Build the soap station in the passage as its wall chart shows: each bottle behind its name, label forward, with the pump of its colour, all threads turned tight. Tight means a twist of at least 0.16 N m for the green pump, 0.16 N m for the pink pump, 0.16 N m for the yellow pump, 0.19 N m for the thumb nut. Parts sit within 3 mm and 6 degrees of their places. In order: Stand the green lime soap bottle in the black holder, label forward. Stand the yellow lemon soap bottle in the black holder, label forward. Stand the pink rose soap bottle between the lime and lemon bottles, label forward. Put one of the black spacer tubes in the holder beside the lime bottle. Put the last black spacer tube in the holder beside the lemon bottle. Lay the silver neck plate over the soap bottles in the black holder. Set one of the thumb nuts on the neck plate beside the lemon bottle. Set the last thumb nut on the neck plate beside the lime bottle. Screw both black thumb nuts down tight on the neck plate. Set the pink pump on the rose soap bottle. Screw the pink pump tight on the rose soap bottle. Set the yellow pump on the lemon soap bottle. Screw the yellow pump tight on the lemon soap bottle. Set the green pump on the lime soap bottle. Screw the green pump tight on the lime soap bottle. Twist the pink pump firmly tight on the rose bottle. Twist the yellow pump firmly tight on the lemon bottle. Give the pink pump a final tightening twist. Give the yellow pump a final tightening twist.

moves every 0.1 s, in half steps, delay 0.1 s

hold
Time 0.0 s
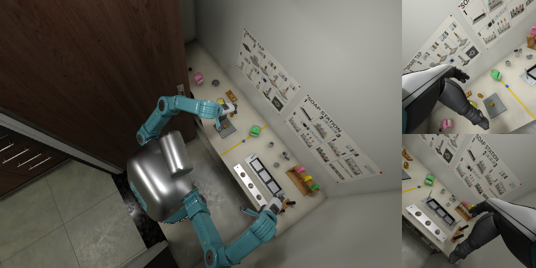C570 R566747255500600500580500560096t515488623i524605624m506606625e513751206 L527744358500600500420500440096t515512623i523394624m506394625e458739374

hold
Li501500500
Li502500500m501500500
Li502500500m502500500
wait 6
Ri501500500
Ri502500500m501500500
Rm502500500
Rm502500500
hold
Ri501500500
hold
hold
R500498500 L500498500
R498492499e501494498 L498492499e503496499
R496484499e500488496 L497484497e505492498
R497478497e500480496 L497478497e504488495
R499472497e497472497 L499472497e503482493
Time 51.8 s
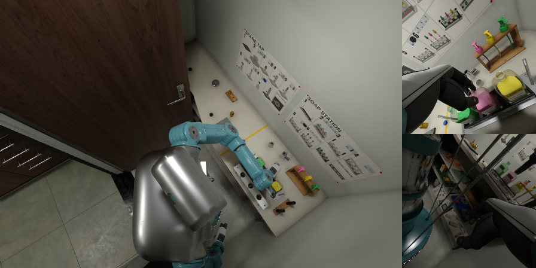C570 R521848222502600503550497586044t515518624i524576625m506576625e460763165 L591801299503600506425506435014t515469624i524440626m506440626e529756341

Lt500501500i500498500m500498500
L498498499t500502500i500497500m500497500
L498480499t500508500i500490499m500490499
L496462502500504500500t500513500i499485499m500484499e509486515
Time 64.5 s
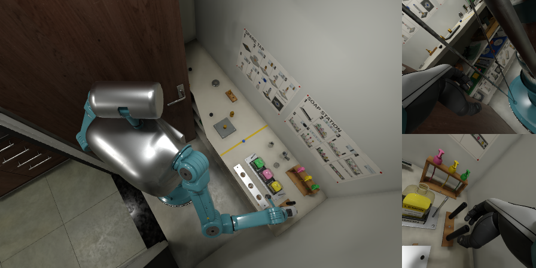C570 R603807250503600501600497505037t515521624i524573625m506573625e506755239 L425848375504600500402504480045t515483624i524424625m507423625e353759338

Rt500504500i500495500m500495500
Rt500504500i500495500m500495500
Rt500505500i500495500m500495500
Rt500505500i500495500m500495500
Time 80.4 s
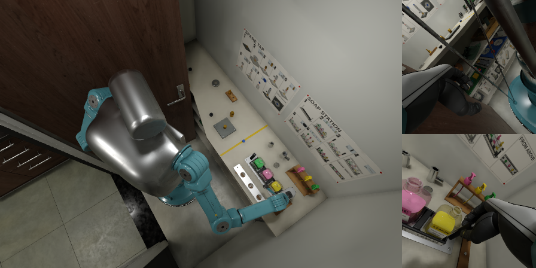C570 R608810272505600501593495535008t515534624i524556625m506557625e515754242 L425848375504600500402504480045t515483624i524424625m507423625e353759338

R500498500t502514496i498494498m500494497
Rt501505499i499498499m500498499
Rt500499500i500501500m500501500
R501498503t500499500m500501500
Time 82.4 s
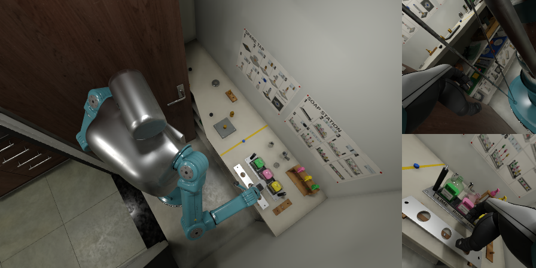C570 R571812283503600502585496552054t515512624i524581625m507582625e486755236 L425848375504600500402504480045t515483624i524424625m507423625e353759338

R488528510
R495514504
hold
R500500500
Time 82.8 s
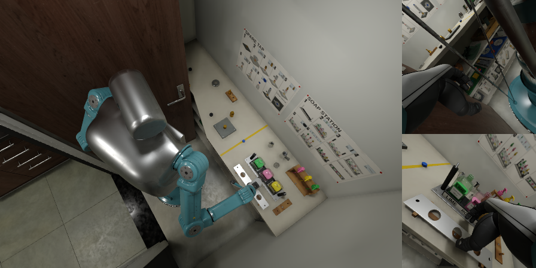C570 R568817285503600502585497553054t515512624i524581625m507582625e484757239 L425848375504600500402504480045t515483624i524424625m507423625e353759338

hold
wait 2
R498516499
R496530498499500502500
R498536499
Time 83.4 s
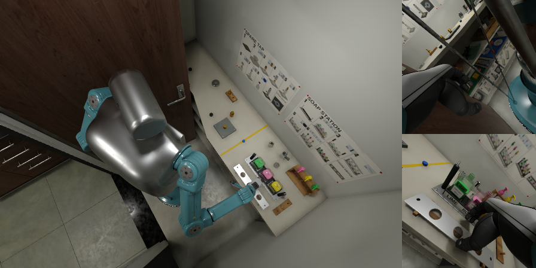C570 R568819285502600502585497553054t515512624i524581625m507582625e484757239 L425848375504600500402504480045t515483624i524424625m507423625e353759338

R500532500499500502500
R500526500
R500518500
R500510500
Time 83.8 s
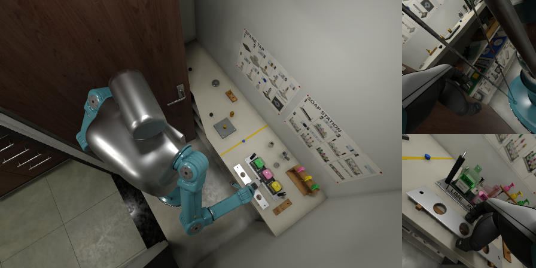C570 R568826285501600501585498553054t515512624i524581625m507582625e485759241 L425848375504600500402504480045t515483624i524424625m507423625e353759338

hold
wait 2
Rt500507500i500495500m500495500
hold
Ri500495500m500495500
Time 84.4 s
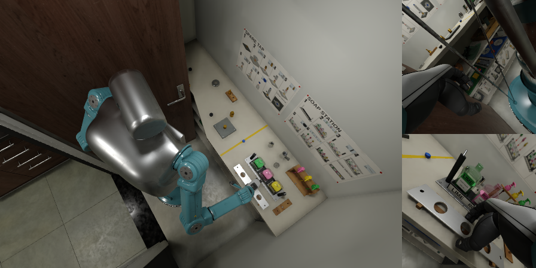C570 R568826285501600501585498553052t515513624i524580625m507581625e485759241 L425848375504600500402504480045t515483624i524424625m507423625e353759338

Rt500504500i500495500m500495500
Rt501500500i499500500m500499500
Rt501508499i499497500m500497499
Rt501516497i499494499m500494498
Rt501521495i499491498m500491497
Rt501519496
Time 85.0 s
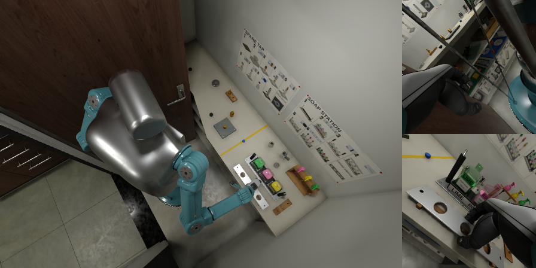C570 R568826285501600501585498553041t515519624i524576625m507576625e485759241 L425848375504600500402504480045t515483624i524424625m507423625e353759338

Rt501520495i499489498m499489497
R500486500t501519496
R500460500
R500432500
R500410500
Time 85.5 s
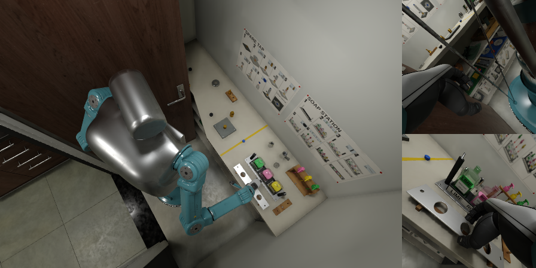C570 R568821285501600501585498553040t515520624i524575625m506575625e484757239 L425848375504600500402504480045t515483624i524424625m507423625e353759338

R505400503
R511402506
R527416517
R552434534
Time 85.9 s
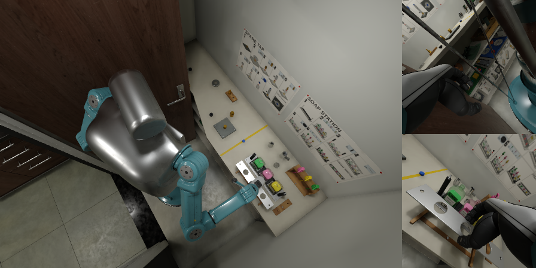C570 R569803285502600501585498553040t515520624i524575625m506575625e486753235 L425848375504600500402504480045t515483624i524424625m507423625e352759338

R573456546
R583480553
R573500546
R551516532
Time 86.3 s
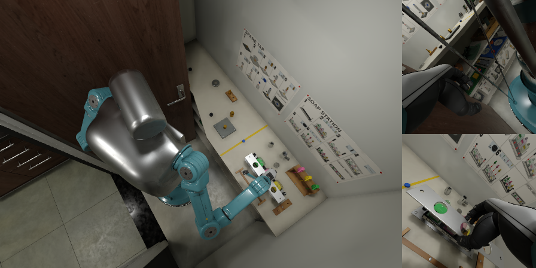C570 R585793296501600501585499553040t515520624i524575625m506575625e509755240 L425848375504600500402504480045t515483624i524424625m507423625e353759338

R529520518
R513512509
R504504505
hold
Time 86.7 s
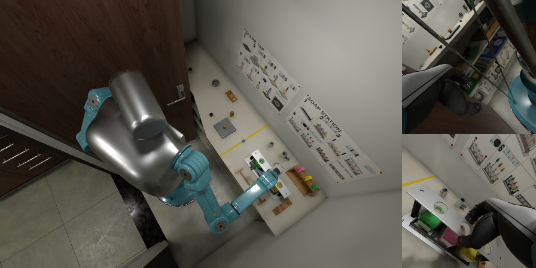C570 R591796299501600501585499553040t515520624i524575625m506575625e513756242 L425848375504600500402504480045t515483624i524424625m507423625e352759338

R500500500
hold
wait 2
R500508500500498500500
R500514500
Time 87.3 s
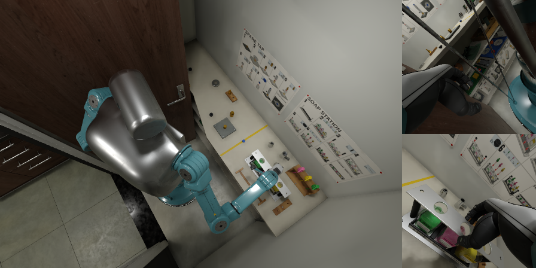C570 R591796299501600501585498553040t515520624i524575625m506575625e512756242 L425848375504600500402504480045t515483624i524424625m507423625e353759338

R499512502
R499506502
R500504500
R500504500
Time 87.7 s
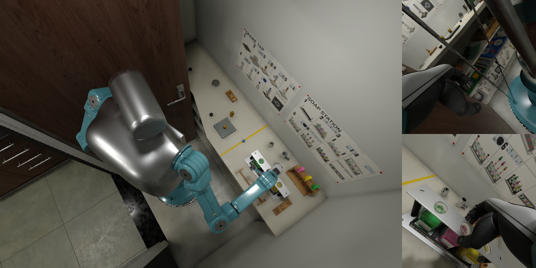C570 R591799299501600501584498554040t515520624i524575625m506575625e512756243 L425848375504600500402504480045t515483624i524424625m507423625e353759338

R500504500t500520496i500490499m500490498
R500504500
R500504500
R500504500
